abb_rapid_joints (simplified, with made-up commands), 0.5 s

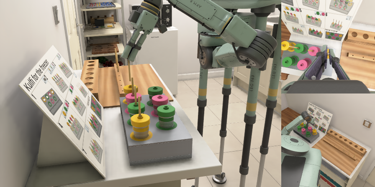R joints -59 104 50 109 79 98 146, 700 -20 1093, 46 -19 -87, -39 -92 0, 5. Torso joints 577. Base. Camera 1230 656 1296, -60 -71 -37, -75 66 -4
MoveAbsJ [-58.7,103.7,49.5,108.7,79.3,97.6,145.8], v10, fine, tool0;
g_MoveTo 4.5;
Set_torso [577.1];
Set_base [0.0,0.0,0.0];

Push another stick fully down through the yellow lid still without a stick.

MoveAbsJ [-61.1,99.6,53.6,115.0,82.4,93.6,144.5], v100, fine, tool0;
g_MoveTo 0.0;
Set_base [0.0,-0.1,0.0];
